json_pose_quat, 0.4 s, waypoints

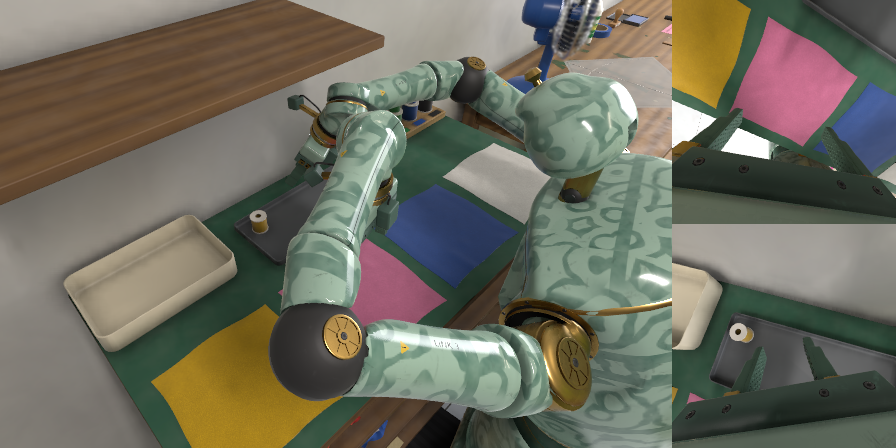R 706 9 908, 52 13 -85, 26 -97 1, 52. L 453 165 949, 0 0 -100, 0 -100 0, 110. Base. Camera 229 608 1480, 38 -61 -69, -85 -53 0
{"right": {"position": [0.706, 0.009, 0.908], "rotation": [0.032, -0.952, -0.128, -0.276], "gripper": 0.052}, "left": {"position": [0.453, 0.165, 0.949], "rotation": [0.000, -1.000, 0.000, 0.000], "gripper": 0.110}, "base": [0.000, 0.000, 0.000]}

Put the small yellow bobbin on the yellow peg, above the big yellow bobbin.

{"right": {"position": [0.721, 0.094, 0.890], "rotation": [0.054, -0.938, -0.199, -0.278]}}
